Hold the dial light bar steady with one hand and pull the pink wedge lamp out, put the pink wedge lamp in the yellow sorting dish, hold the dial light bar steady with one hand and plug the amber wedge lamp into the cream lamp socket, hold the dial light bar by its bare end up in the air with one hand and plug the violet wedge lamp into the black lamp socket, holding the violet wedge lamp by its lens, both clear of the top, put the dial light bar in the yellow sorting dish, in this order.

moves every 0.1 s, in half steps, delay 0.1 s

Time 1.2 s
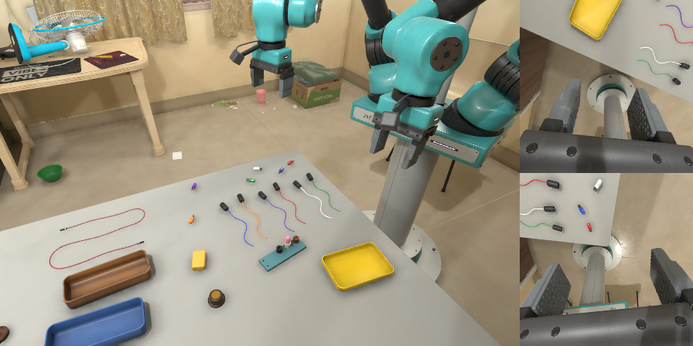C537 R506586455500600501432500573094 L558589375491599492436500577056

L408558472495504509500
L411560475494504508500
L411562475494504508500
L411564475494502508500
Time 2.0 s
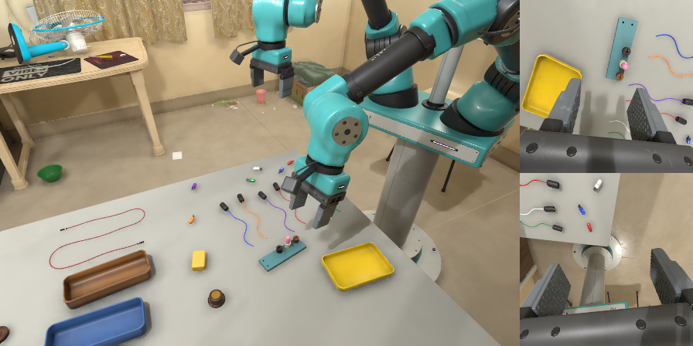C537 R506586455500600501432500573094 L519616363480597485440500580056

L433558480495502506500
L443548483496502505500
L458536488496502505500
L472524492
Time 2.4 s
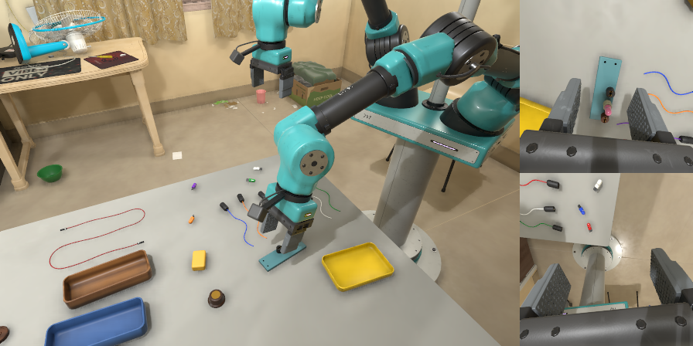C537 R506586455500600501432500573094 L505628359476596483441500581056

L484512494
hold
L498498499499500502500
hold
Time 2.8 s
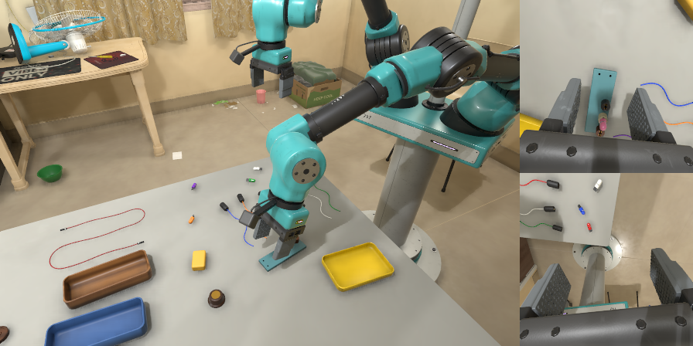C537 R506586455500600501432500573094 L503630358475595482442500581056

L500500500500500500491
L498506499
L492516494
L486528488
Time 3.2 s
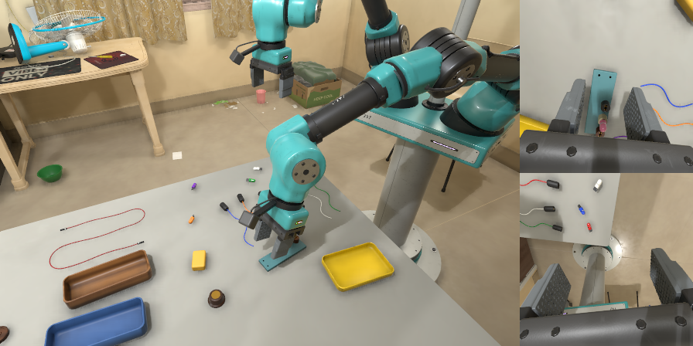C537 R506586455500600501432500573094 L502631358475595482442500581047

L482540484500502500500
L483540486
L489534491
L494522495
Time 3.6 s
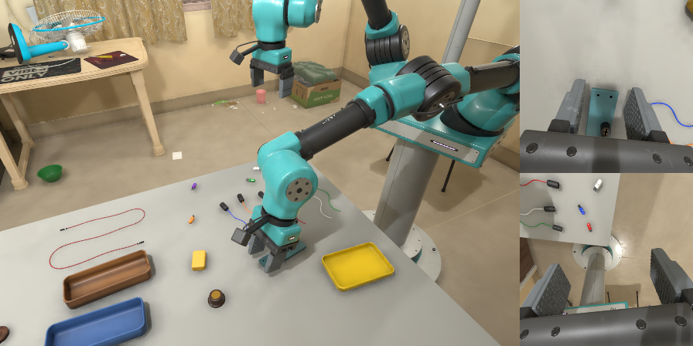C537 R506586455500600501432500573094 L499639355475595482442500582047

L497514497
L500508500
hold
hold
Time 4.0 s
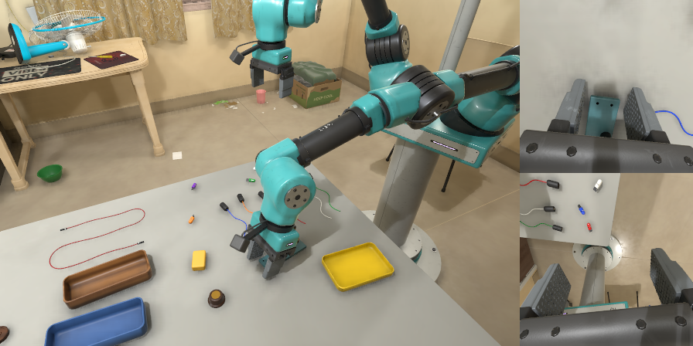C537 R506586455500600501432500573094 L498642355475595482442500582047

hold
L500500500500500500460
L500500500500500500460
L500500500500500500460
L500500500500500500464
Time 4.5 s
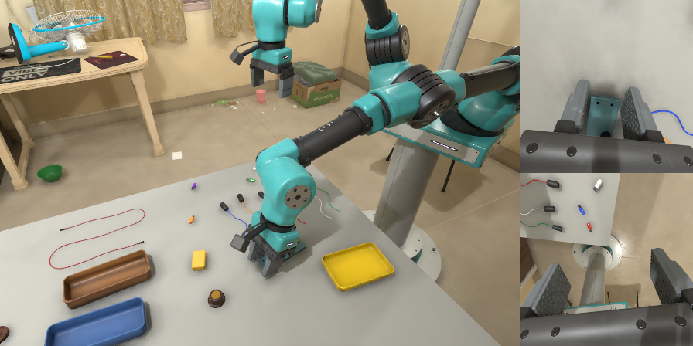C537 R506586455500600501432500573094 L498642355475595482442500582035

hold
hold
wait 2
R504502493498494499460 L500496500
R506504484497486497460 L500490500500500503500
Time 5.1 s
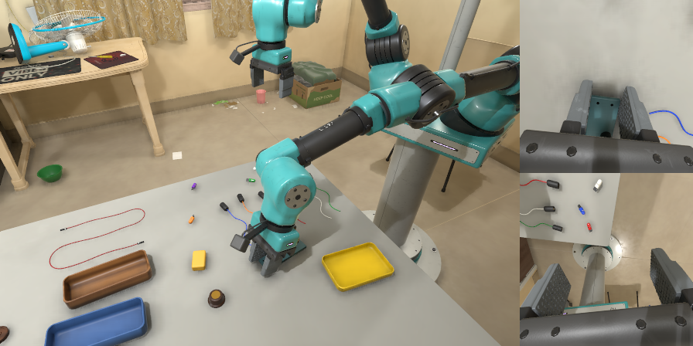C537 R506586455500600500432500573094 L498642355475595482442500582033

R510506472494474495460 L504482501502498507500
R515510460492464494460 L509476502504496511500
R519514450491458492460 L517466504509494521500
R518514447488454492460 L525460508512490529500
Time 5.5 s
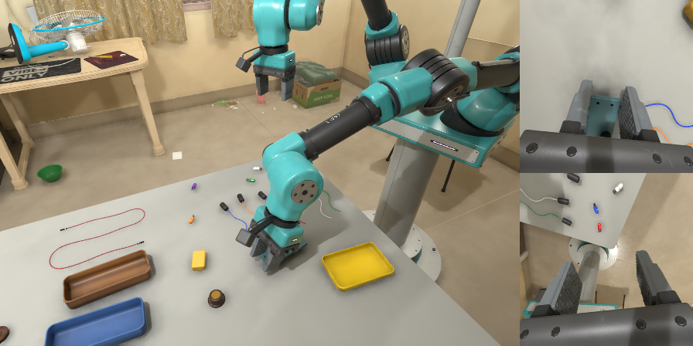C537 R509588448505600496417506556060 L500638355469594483441495580034

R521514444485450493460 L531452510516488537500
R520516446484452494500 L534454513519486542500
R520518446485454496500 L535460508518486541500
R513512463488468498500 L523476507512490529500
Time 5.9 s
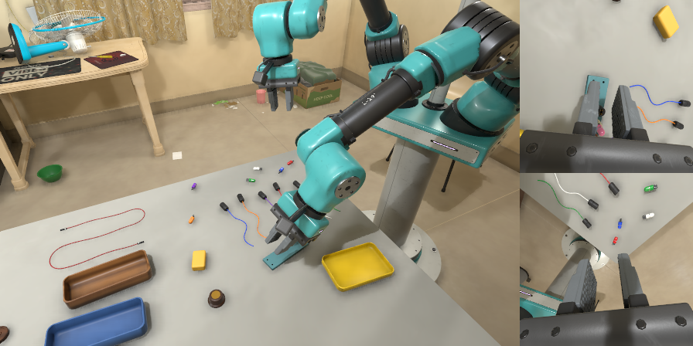C537 R513592436513598489403515521024 L506628357444582489439468572014

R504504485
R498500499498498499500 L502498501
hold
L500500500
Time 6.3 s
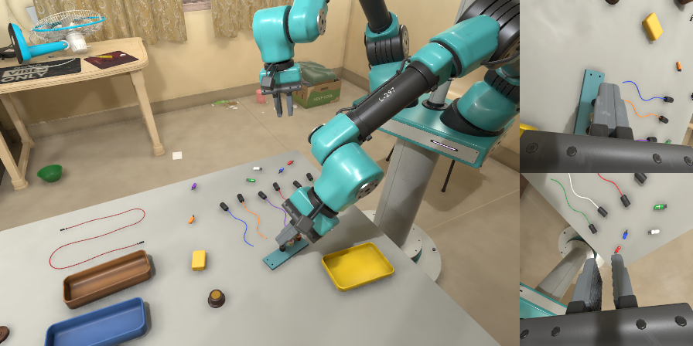C537 R514593433515598487402517511015 L508626358438578491440460569000

hold
L500500500500500500540
R500500500 L498504499498500496540
L494508498496502489540
L488516498494504482540
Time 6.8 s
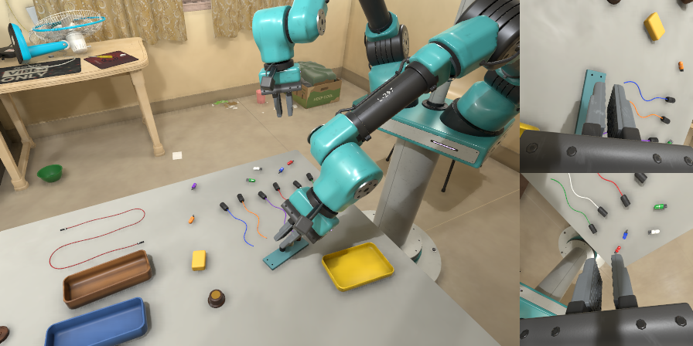C537 R514593433515598487402517511015 L508626358440579490439462569012

L485522496491506477500
L481528494490506471500
L481526494489506470500
L482526493489506470500
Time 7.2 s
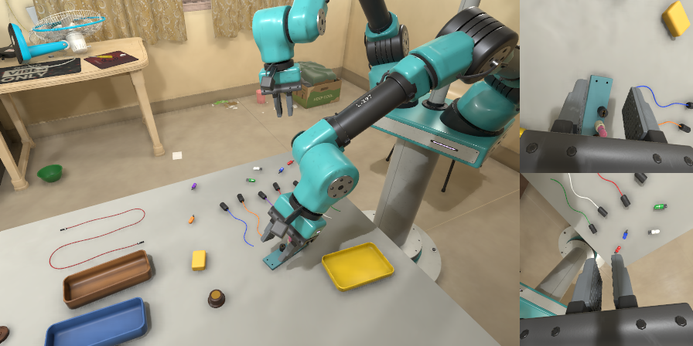C537 R514593433515598487402517511015 L505631357455589487436479574047

L482526493488506471500
L485528496489506475500
L490528497494504482500
L494528498496502489500
